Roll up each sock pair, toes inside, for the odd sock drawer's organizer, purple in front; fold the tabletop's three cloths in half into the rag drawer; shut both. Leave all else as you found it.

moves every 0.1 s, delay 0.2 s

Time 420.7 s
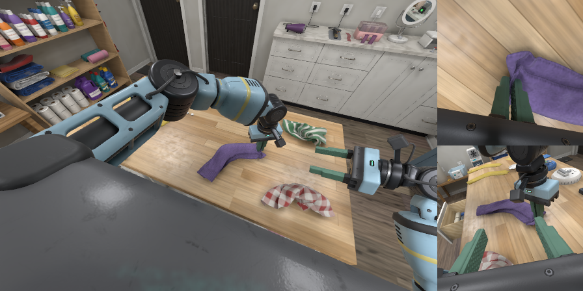C552 R568590310420534550553500585068e603610216 L544632347508600502401508488005e470545324 E522552

L496492500502500486500
L495493500502500485500
L494495500502501485500
L493495500502501484500
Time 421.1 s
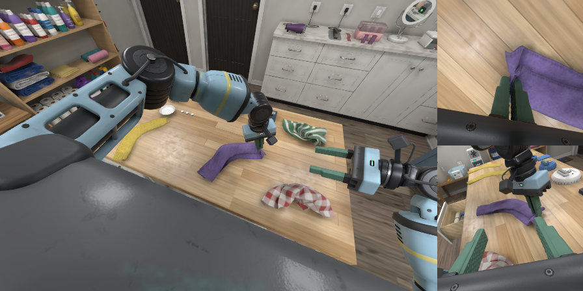C552 R568590310420534550553500585068e603610216 L542628347528596504405528488005e458541329 E522552

L493496499501500485500
L493497499501500485500
L494499499502500486500e473504501
L493503499502500486500e477506501
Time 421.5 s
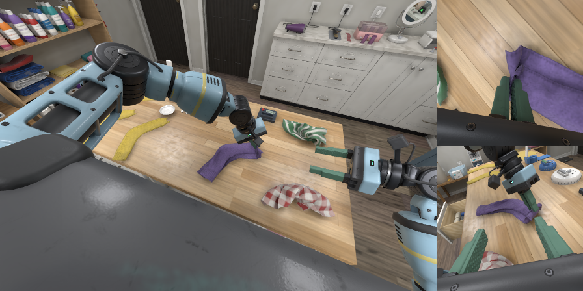C552 R568590310420534550553500585068e603610216 L540626347549587506414549489005e444542330 E522552

L493504499501500487500
L493505499501500488500
L494503500502500488500
L494504499501500489500
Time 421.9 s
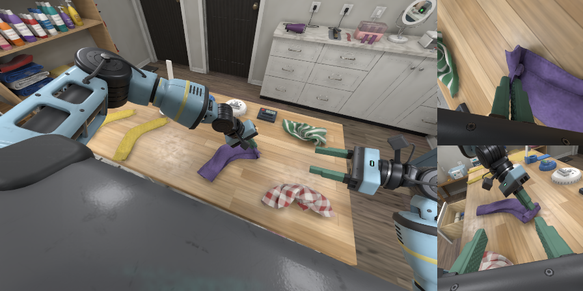C552 R568590310420534550553500585068e603610216 L536627346565576508425565491005e434546330 E522552

L496503500501500492500
L497502500501500495500
L499501500501500497500
hold
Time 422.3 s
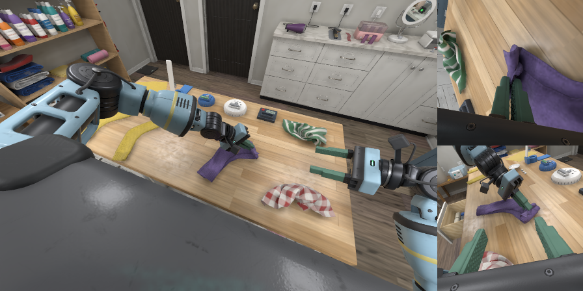C552 R568590310420534550553500585068e603610216 L535628346574566509434575492005e428552329 E522552

hold
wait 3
L499500500
L497500500500500499500
L495501500
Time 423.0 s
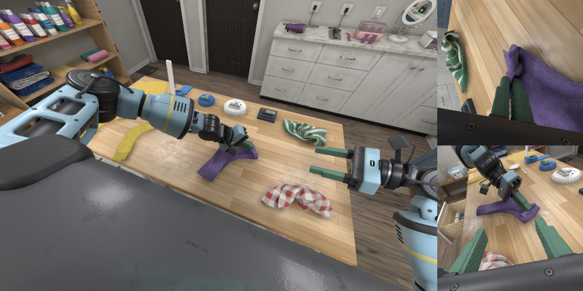C552 R568590310420534550553500585068e603610216 L534628346576564510436577492005e426554329 E522552

L494501499500500499500
L493501498500500498500
L492501499500500498509
L492500500
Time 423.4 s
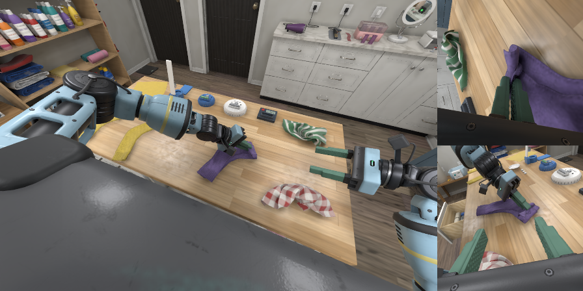C552 R568590310420534550553500585068e603610216 L532629346577563510437577492005e423555328 E522552

L494500499500501499510
L496500499500500499507
L497499500500500500500
L495498499500500501505
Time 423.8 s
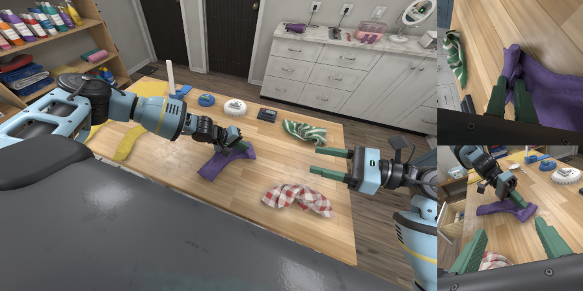C552 R568590310420534550553500585068e603610216 L529629345578562510439579493015e421555328 E522552

L495496499500500502506
L493496499499500503500
L492494499499500504500
L493494499499500505500
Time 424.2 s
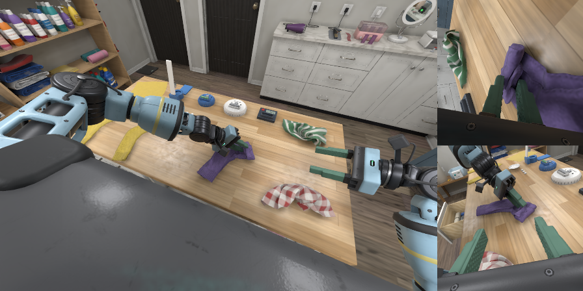C552 R568590310420534550553500585068e603610216 L527628345577563510437577492019e419552327 E522552

L495494499499500507504
L499493500499500510500
L502493500499500514500e516481504
L504492500498500516500e521482504
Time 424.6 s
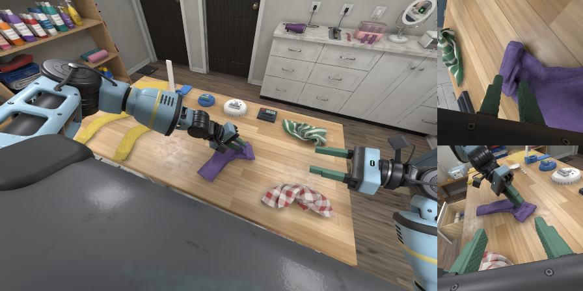C552 R568590310420534550553500585068e603610216 L524625345572569509432573491023e419547328 E522552

L505492500497500517505
L506492500498500517500
L506493500498500518500
L507494501498500518500
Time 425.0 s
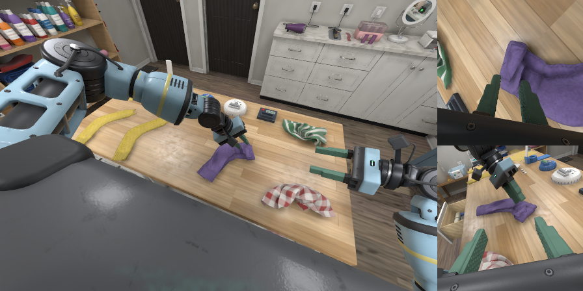C552 R568590310420534550553500585068e603610216 L525622345555583507417555489028e428539330 E522552

L508497501498500518503
L509500501498500517500
L511501501498500517500
L511502501498500517500
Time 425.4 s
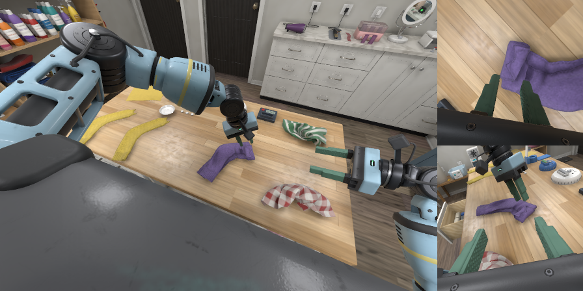C552 R568590310420534550553500585068e603610216 L528620345531595504406531488031e443533330 E522552

L510501501498500515500e541501491
L507500501499500511500
L504500501500500507500
L501502500500500504500
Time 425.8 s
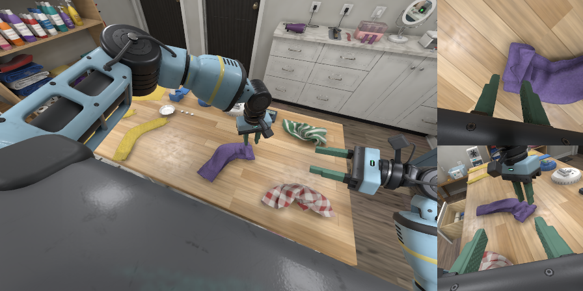C552 R568590310420534550553500585068e603610216 L533620346507600501401507488031e460534327 E522552

hold
hold
hold
L505502498
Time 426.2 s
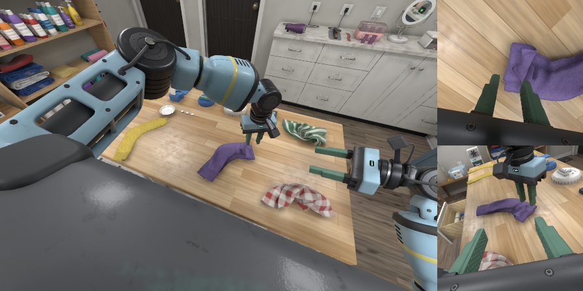C552 R568590310420534550553500585068e603610216 L534620346500600500401500488031e466535326 E522552

L509504495
L513506492
L514507492
L513508493
L511509494
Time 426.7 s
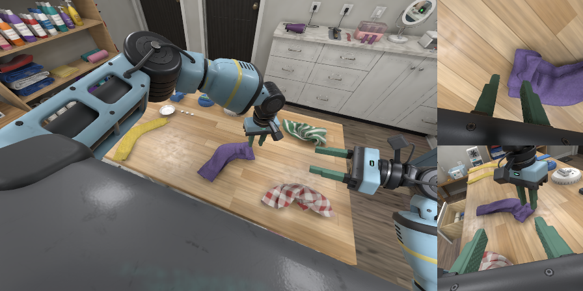C552 R568590310420534550553500585068e603610216 L538622344500600500401500488031e470537324 E522552

L507509496
L502508499
L498506500
L496505500
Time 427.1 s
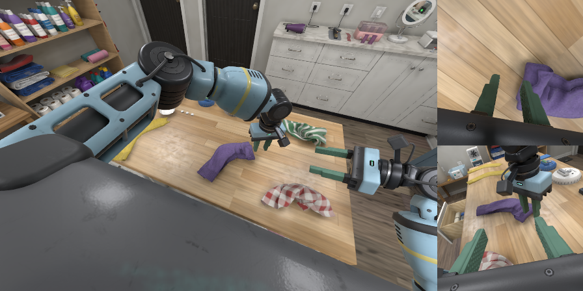C552 R568590310420534550553500585068e603610216 L542626341500600500401500488031e473540323 E522552

L494503499
L492501499
L492498499
L492497499
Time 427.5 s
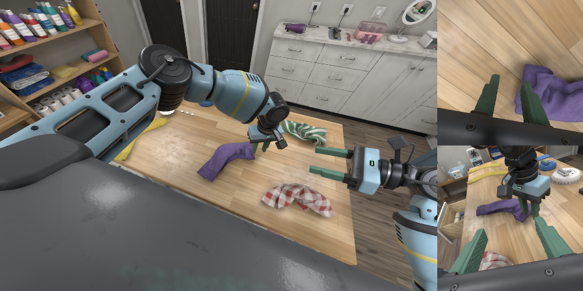C552 R568590310420534550553500585068e603610216 L540628341500600500401500488031e471540324 E522552

L493496499e494492502
L493495500e495492502
L493496499e494494502
L492498498e493496502
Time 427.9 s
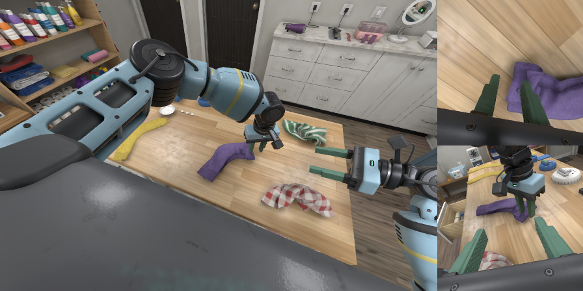C552 R568590310420534550553500585068e603610216 L537627341500600501401500488031e469538325 E522552

L492499499e492497502
L491500500e492498503
L492502499e493498502
L492503499e494498502
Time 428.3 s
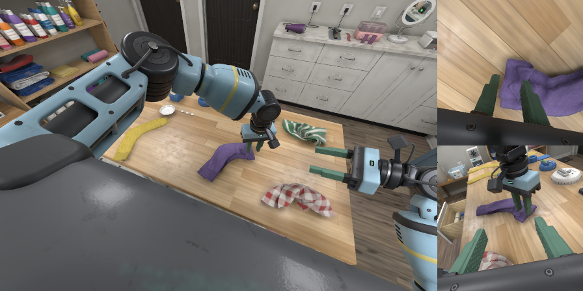C552 R568591310420534550553500585068e603610216 L534626340500600501401500488031e465536326 E522552

L492502499
L492502499
L495496500
L497492500
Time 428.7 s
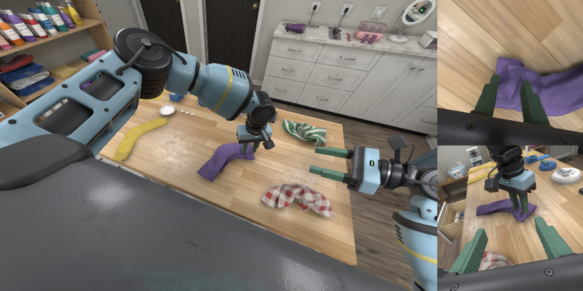C552 R568590310420534550553500585068e603610216 L530627340500600501401500488031e462535327 E522552

L500490500
L503490502
L507492505
L511495509
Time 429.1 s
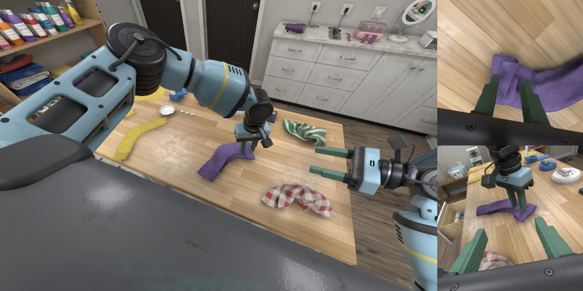C552 R568590310420534550553500585068e603610216 L529623340500600501401500488031e461533327 E522552

L511497508
L509498506
L505498504
hold
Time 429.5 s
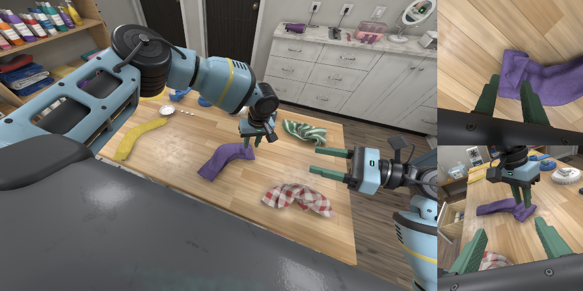C552 R568590310420534550553500585068e603610216 L533621343500600500401500488031e465534326 E522552

hold
hold
L504503499
L509507497
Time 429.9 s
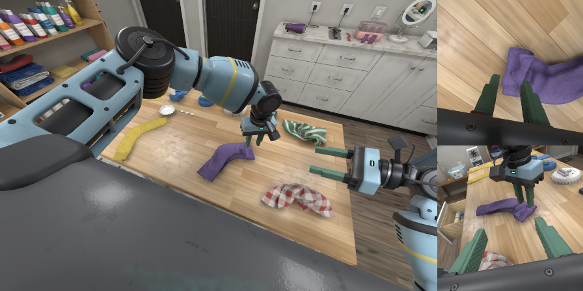C552 R568590310420534550553500585068e603610216 L534621344500600500401500488031e465534326 E522552

L514510495
L515510495
L514510496
L510511497e512507495
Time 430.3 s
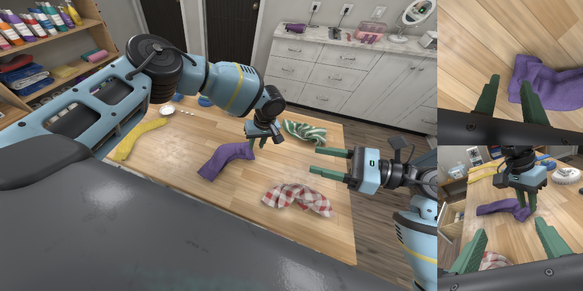C552 R568590310420534550553500585068e603610216 L538624343500600500401500488031e468537325 E522552

L506510498e508505496
L501509500e503506499
L498508500e500504500
L497506499
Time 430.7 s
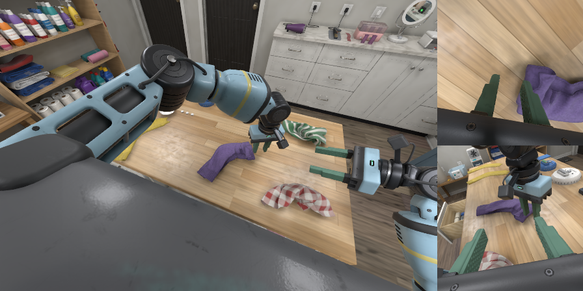C552 R568590310420534550553500585068e603610216 L542629342500600501401500488031e474541323 E522552

L495502499
L492501499
L491499500
L492497499
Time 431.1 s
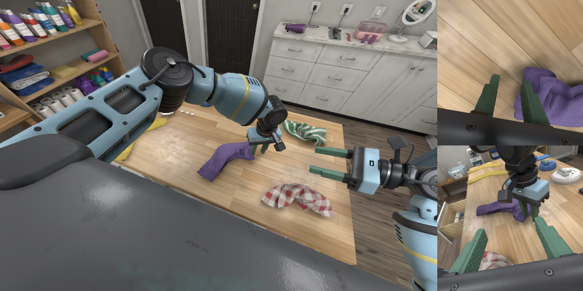C552 R568591310420534550553500585068e603610216 L540630341500600501401500488031e472541324 E522552

L492496499
L492496499
L492497499
L492497499
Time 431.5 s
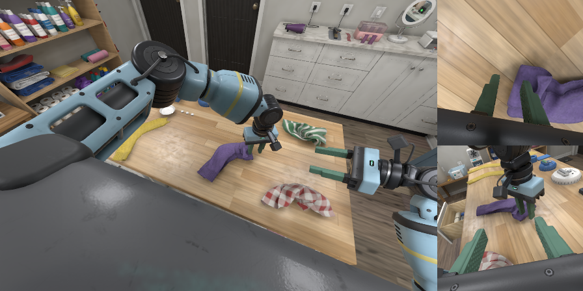C552 R568591310420534550553500585068e603610216 L536629341500600501401500488031e468539325 E522552

L492499499
L492501499
L491503499
L491503499
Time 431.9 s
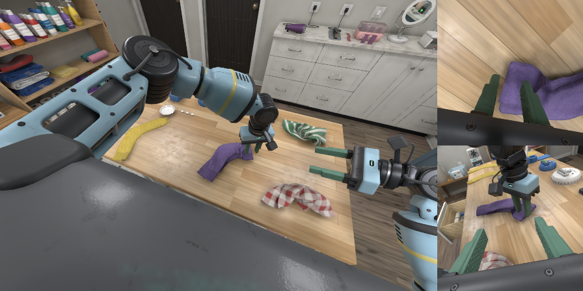C552 R568591310420534550553500585068e603610216 L533629340500600501401500488031e465538326 E522552

L492502499
L493501499
L494496500
L497491500e497491500
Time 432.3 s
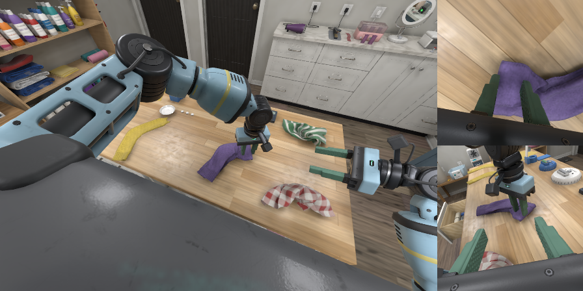C552 R568591310420534550553500585068e603610216 L529629340500600501401500488031e462537327 E522552

L501488501e500490499
L504489502
L508491506
L512493509
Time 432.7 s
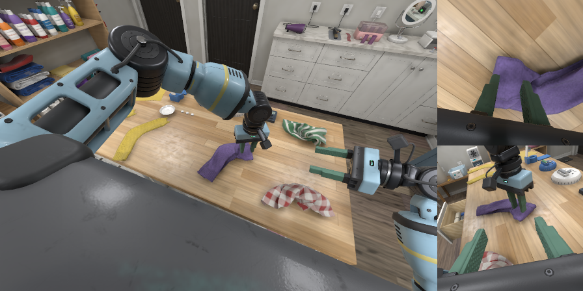C552 R568591310420534550553500585068e603610216 L529625340500600501401500488031e461534327 E522552

L512495508
L510496506
L505498503
hold
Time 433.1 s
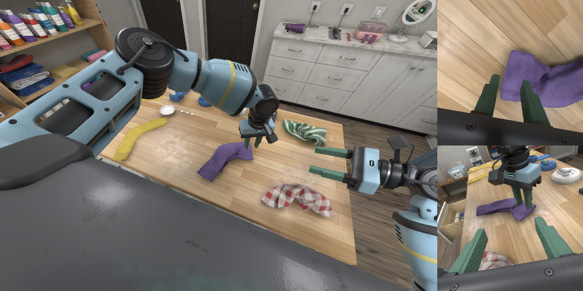C552 R568591310420534550553500585068e603610216 L533623343500600500401500488031e464535326 E522552

hold
hold
L499504502
L497509503
L496513503
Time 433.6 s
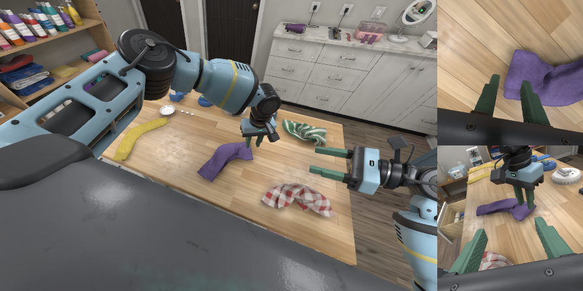C552 R568591310420534550553500585068e603610216 L534623344500600501401500488031e465536326 E522552

L497515504
L498515503
L499513502
L499510501
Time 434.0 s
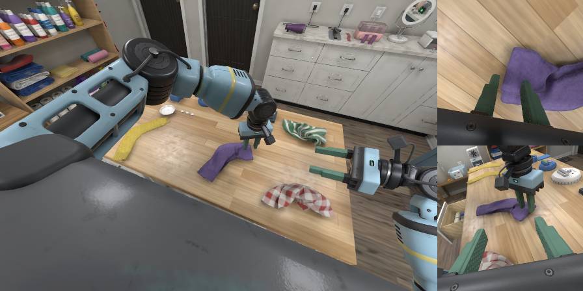C552 R568591310420534550553500585068e603610216 L533629346500600500401500488031e465540326 E522552

L499508500
L500505500e503500499
L500504500
hold
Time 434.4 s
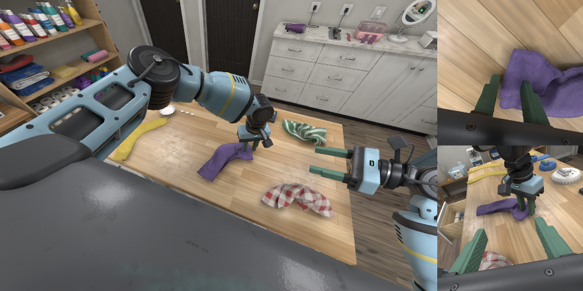C552 R568591310420534550553500585068e603610216 L532632346500600500401500488031e466542326 E522552

L500504500499500500491
hold
L500503499500500500485
L501503498
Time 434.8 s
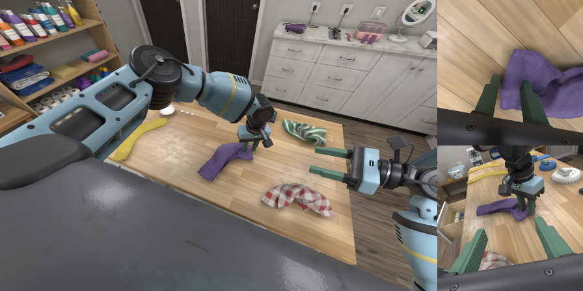C552 R568591310420534550553500585068e603610216 L532632346499600500401499488022e467542326 E522552

L501503498500500499492
L501503498
L500503498
L501503497
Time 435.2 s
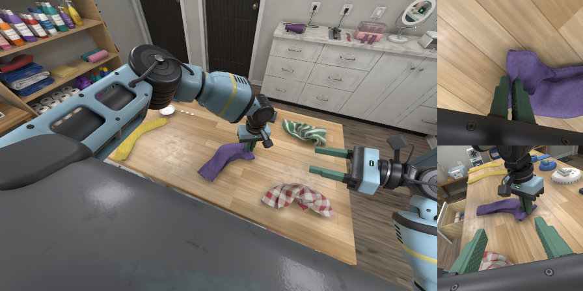C552 R568591310420534550553500585068e603610216 L532632346500600500401500488007e466541326 E522552

hold
hold
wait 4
L500501498500500499500
L499497499500500498500
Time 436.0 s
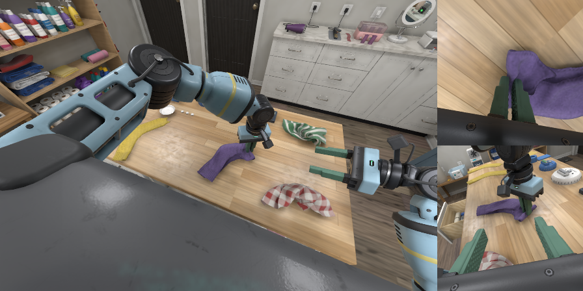C552 R568591310420534550553500585068e603610216 L533632345500600500401500488007e466541326 E522552

L498493500500500496500
L498489500500499495500
L497487500501499495500
L496487500501499494500
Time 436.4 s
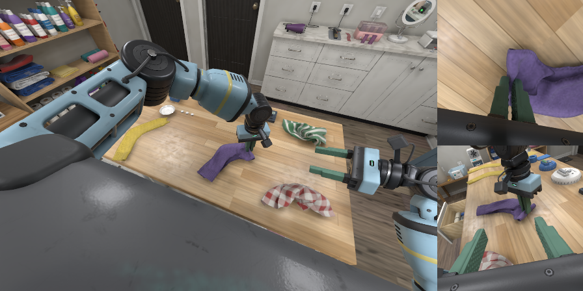C552 R568590310420534550553500585068e603610216 L532629345505600501401505487006e462539327 E522552

L495489500501499493500
L494490499501499492500
L493490498501498491500
L492491498501498490500e475491503
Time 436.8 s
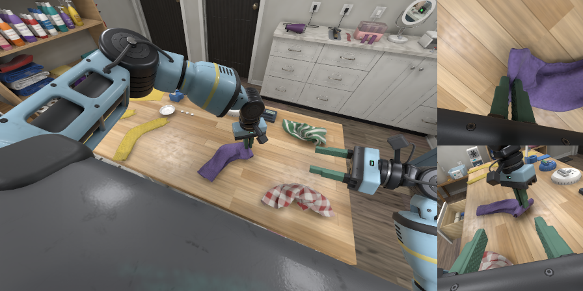C552 R568590310420534550553500585068e603610216 L530624345515599503402515486006e454535329 E522552

L492492498501498490500e476491502
L491494498501498491500
L490495498502498491500
L489497498502497491500
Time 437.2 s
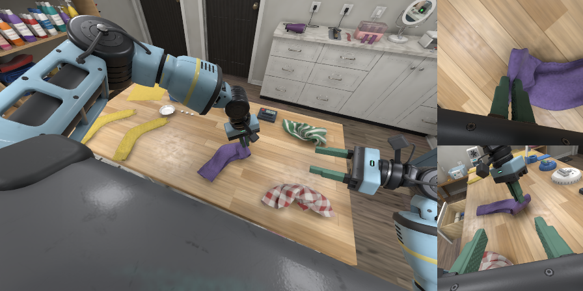C552 R568590310420534550553500585068e603610216 L526620344529596505406530483006e442531330 E522552

L489497498502497490500
L489497497502498490500e471507499
L489499497502498490500e469514498
L490501498502497490500e471515497
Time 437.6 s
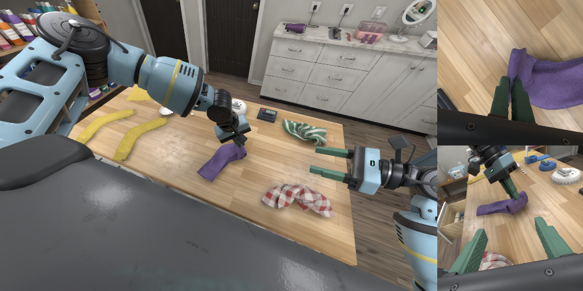C552 R568590310420534550553500585068e603610216 L522619343541591509411542481006e434530329 E522552

L490502498502497490500
L490504497502498490500
L490503498503498489500
L490504498503497489500
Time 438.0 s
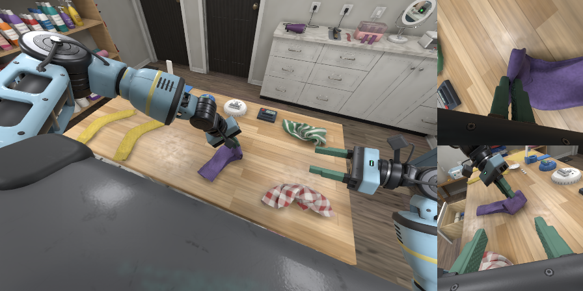C552 R568591310420534550553500585068e603610216 L517620342555582514420557479006e419538328 E522552

L490506498503497491500
L491507499502498492500
L492508499502498492500
L492509499502498493500
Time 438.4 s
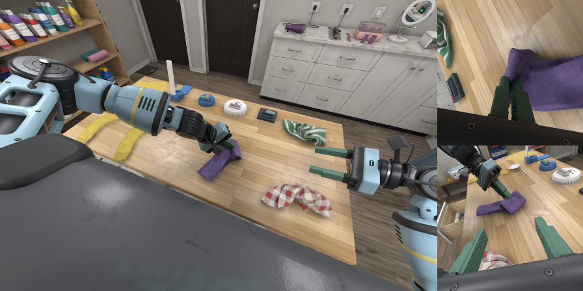C552 R568591310420534550553500585068e603610216 L513622341565573520430568479006e408547324 E522552

L492510498502498494500
L493509498502498495500
L494508499502499496500
L496506500501499497500
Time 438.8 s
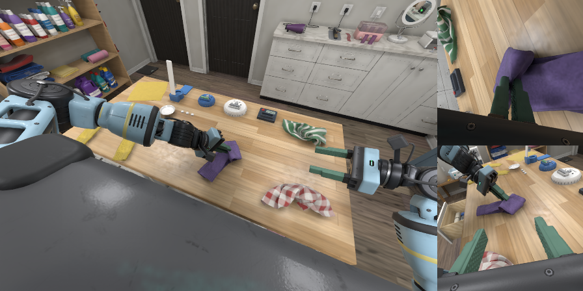C552 R568591310420534550553500585068e603610216 L510626340571566524437575479006e401557320 E522552

L498503500
hold
hold
hold
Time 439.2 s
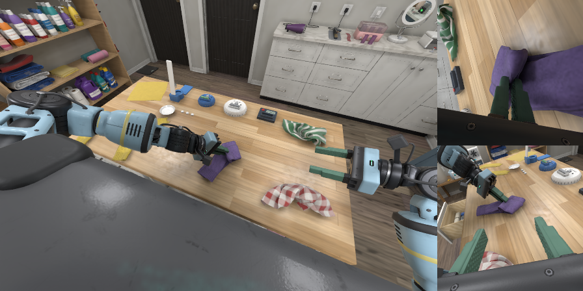C552 R568591310420534550553500585068e603610216 L508628340573564525439577479006e399559318 E522552

hold
L500500500500500500497
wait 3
L500500500500500500508
L500499500
hold
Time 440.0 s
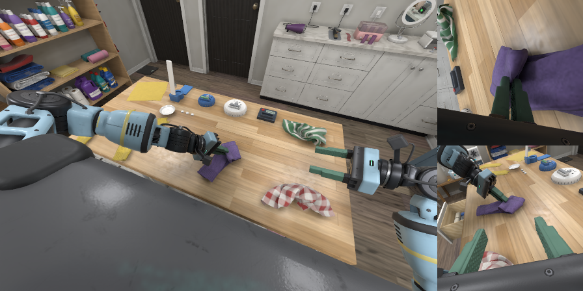C552 R568591310420534550553500585068e603610216 L508628340573564525439577479005e399559318 E522552

hold
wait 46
L499500499500500500507
L498499499
L496498499500500501505
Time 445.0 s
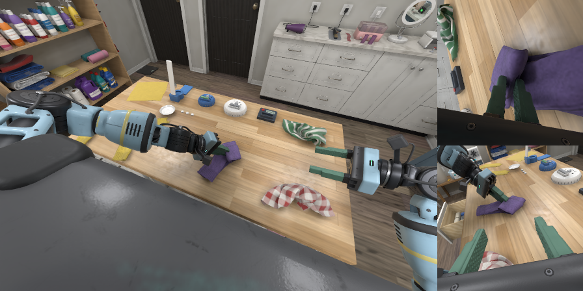C552 R568591310420534550553500585068e603610216 L508627340573564525439577479013e398559318 E522552

L494497498
L492496497499500502500
L492496497499500504500e498486502
L494495498498500506503
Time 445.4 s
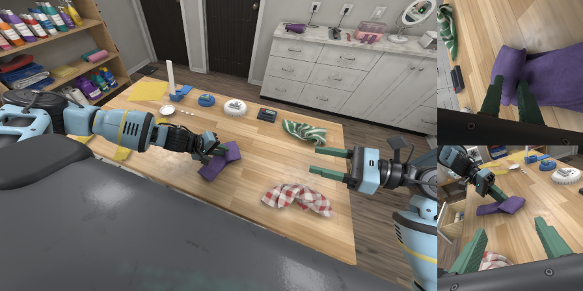C552 R568591310420534550553500585068e603610216 L507626339572565525439576479022e397558318 E522552

L498494499496500509500
L502492500495500513500
L504491500495500516500
L505491501494500517505
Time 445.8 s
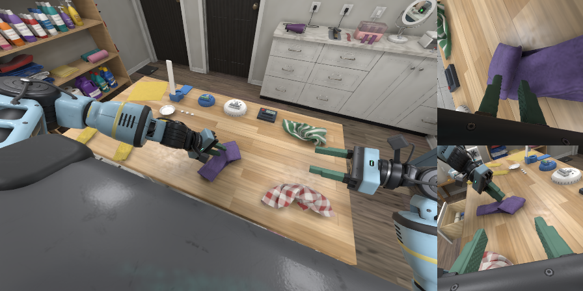C552 R568590310420534550553500585068e603610216 L504624338564573522431568476025e401547321 E522552

L505491501494500517500e535467513
L506492502494500517500e537470511
L507495503494500516500
L510498503495500515500
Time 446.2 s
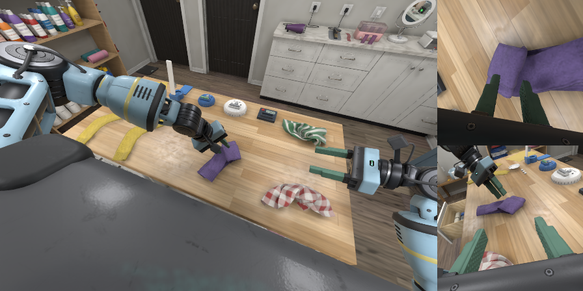C552 R568590310420534550553500585068e603610216 L506620339547587516418549472030e411537326 E522552

L512501504495500514500
L514503504495500513500
L514504504496500512500
L514504504496500512500
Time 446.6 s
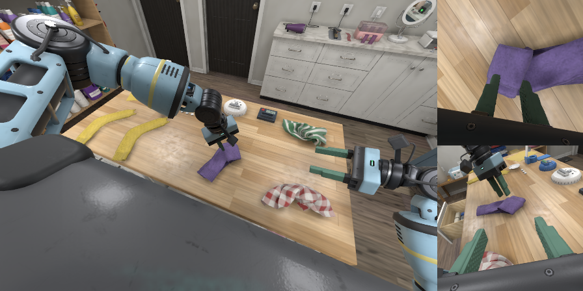C552 R568590310420534550553500585068e603610216 L511619341523597508408525468030e431530329 E522552

L513503505496500512500
L511502504497500510500
L508501503498500507500
L505501502499500504500
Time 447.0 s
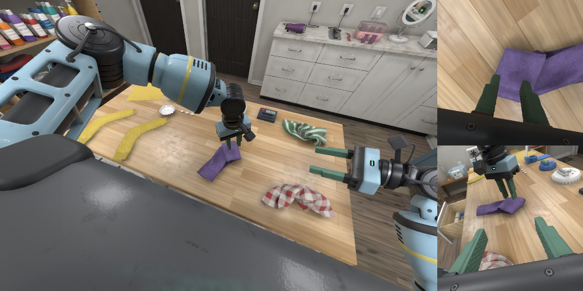C552 R568590310420534550553500585068e603610216 L516621342506600502406506468030e446532330 E522552

hold
hold
hold
L500503501500502500500
